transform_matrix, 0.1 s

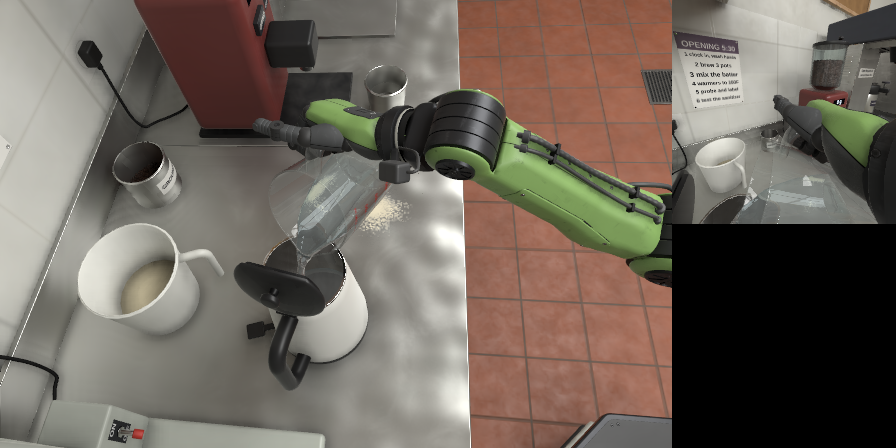R 775 -341 1211, 62 18 -77, 60 -74 31, 0, tips 65 95 79, 22 44 61, 5 46 58, -12 43 51. Camera 635 7 1706, 15 -48 -87, -99 -10 -11
matrix: 0.511 0.598 0.618 0.775 0.650 -0.739 0.177 -0.341 0.562 0.311 -0.766 1.211; gripper: 0.000; thumb: 0.065 0.095 0.079; index: 0.022 0.044 0.061; middle: 0.005 0.046 0.058; ring: -0.012 0.043 0.051

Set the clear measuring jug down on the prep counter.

matrix: 0.512 0.617 0.598 0.777 0.671 -0.721 0.171 -0.338 0.536 0.314 -0.783 1.214; thumb: 0.064 0.095 0.079; index: 0.023 0.046 0.057; middle: 0.005 0.048 0.055; ring: -0.012 0.045 0.049
